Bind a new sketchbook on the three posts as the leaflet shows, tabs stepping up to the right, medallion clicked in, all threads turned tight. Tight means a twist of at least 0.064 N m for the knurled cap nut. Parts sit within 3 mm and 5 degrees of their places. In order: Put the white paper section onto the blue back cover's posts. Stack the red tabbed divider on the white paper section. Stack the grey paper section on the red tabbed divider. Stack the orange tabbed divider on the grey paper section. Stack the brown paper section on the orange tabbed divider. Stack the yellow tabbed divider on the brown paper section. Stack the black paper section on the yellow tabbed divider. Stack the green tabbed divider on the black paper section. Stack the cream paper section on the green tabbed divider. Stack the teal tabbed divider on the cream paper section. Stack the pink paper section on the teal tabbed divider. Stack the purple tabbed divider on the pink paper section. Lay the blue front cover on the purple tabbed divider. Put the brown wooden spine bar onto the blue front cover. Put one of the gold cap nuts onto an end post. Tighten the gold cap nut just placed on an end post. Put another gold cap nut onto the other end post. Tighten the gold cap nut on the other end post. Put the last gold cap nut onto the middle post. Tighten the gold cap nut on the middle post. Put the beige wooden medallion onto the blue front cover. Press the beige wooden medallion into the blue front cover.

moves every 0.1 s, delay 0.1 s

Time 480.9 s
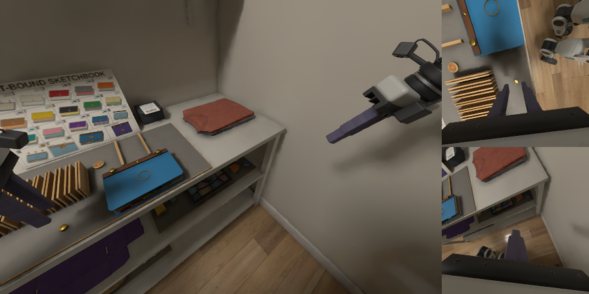C541 R577565332465589528594531517000e634531251 L395592288500600500554500416035e363543222

L499528498
L499525499
L500521499
L500513500
L500507500
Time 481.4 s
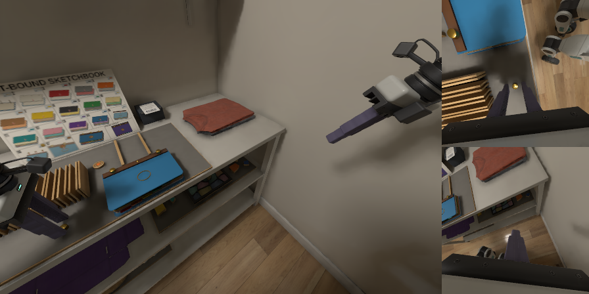C541 R577565332465589528594531517000e634531251 L395605287500600500554500416035e363540219

hold
hold
L500500500500500500465
hold
hold
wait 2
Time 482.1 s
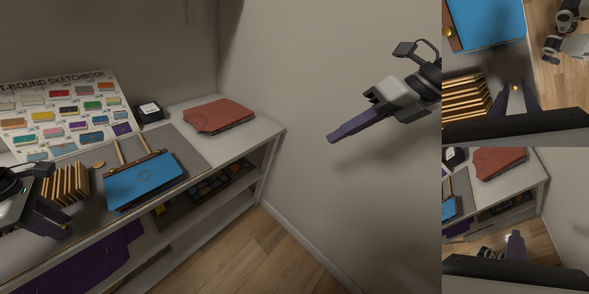C541 R577565332465589528594531517000e634531251 L395606287500600500554500416016e363540219

hold
hold
hold
L500493500
L500484500
L500475500
